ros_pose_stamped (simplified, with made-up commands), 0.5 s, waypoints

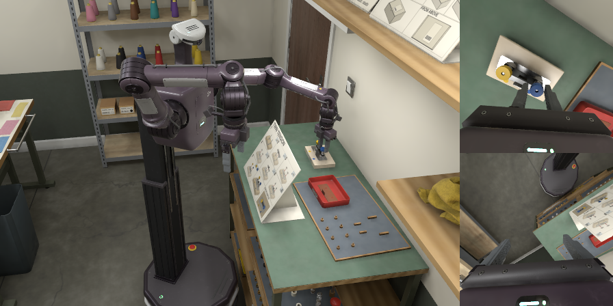R 396 -348 496, 0 0 -100, 0 100 0, 110. L 567 461 89, 0 0 -100, 79 -61 0, 33. Base. Camera 792 -1378 1238, -31 78 -55, 93 36 -1
right_pose: {position: {x: 0.3958, y: -0.3475, z: 0.4964}, orientation: {x: 0.000, y: -1.000, z: 0.000, w: 0.001}}
right_gripper: {position: 0.1100}
left_pose: {position: {x: 0.5671, y: 0.4611, z: 0.0886}, orientation: {x: -0.896, y: -0.443, z: 0.001, w: 0.000}}
left_gripper: {position: 0.0334}
base: {forward: 0.0000, left: 0.0000, turn_left: 0.000}

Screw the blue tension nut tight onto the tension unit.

right_pose: {position: {x: 0.3960, y: -0.3474, z: 0.4964}, orientation: {x: 0.000, y: -1.000, z: 0.000, w: 0.001}}
left_pose: {position: {x: 0.5672, y: 0.4603, z: 0.0889}, orientation: {x: -0.504, y: -0.864, z: 0.001, w: 0.000}}
base: {forward: 0.0001, left: -0.0001, turn_left: 0.000}
